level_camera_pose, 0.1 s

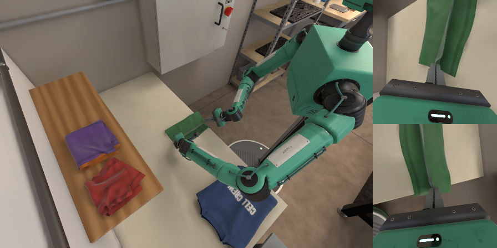R 192 943 717, -68 68 28, -45 -69 57, 2. L -4 942 562, -24 70 67, 45 69 -56, 2. Base. Camera 1776, 4 81 58, 100 -5 0
R548736429432568528455431557002 L499735390476570567545569444002 B500500500

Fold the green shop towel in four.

R548736430432568528455431557000 L499735391476570567545569444000
